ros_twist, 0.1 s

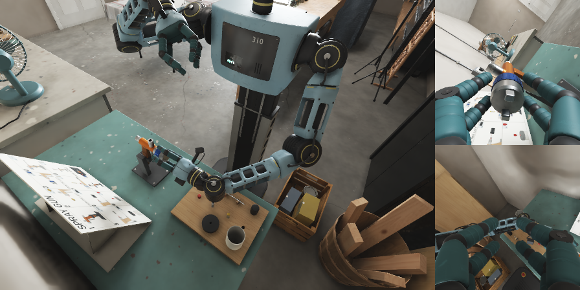R 357 -51 1301, 40 76 -52, 67 -63 -40, 22, tips 19 -19 131, 19 19 131, -19 19 131, -19 -19 131. L 461 -100 1000, -2 -100 0, -54 1 -84, 39, tips 19 27 131, 19 -28 131, -19 -28 131, -19 28 131. Base. Camera 732 281 1559, -56 -34 -75, -56 83 4

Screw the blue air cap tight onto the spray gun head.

right_twist: {linear: {x: 0.000, y: 0.000, z: 0.000}, angular: {x: 0.00, y: 0.00, z: 0.00}}
right_gripper: {position: 0.022}
right_thumb: {thumb_x: 0.000, thumb_y: 0.000, thumb_z: 0.000}
right_index: {index_x: 0.000, index_y: 0.000, index_z: 0.000}
right_middle: {middle_x: 0.000, middle_y: 0.000, middle_z: 0.000}
right_ring: {ring_x: 0.000, ring_y: 0.000, ring_z: 0.000}
left_twist: {linear: {x: -0.004, y: 0.007, z: -0.001}, angular: {x: -0.03, y: 0.04, z: -0.03}}
left_gripper: {position: 0.039}
left_thumb: {thumb_x: 0.000, thumb_y: 0.000, thumb_z: 0.000}
left_index: {index_x: 0.000, index_y: 0.000, index_z: 0.000}
left_middle: {middle_x: 0.000, middle_y: 0.000, middle_z: 0.000}
left_ring: {ring_x: 0.000, ring_y: 0.000, ring_z: 0.000}
cmd_vel: {linear: {x: 0.000, y: 0.000}, angular: {z: 0.00}}
